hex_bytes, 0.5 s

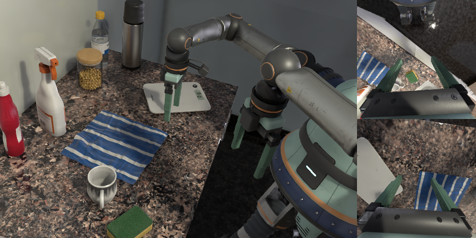R 70 685 867, 4 100 -8, -32 -7 -94, 80. L 221 537 540, 0 100 0, 43 0 -90, 80. Camera 1684, 8 64 77, 99 -13 0

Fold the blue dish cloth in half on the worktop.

7C88DD8D388E769897000800800800800800800000
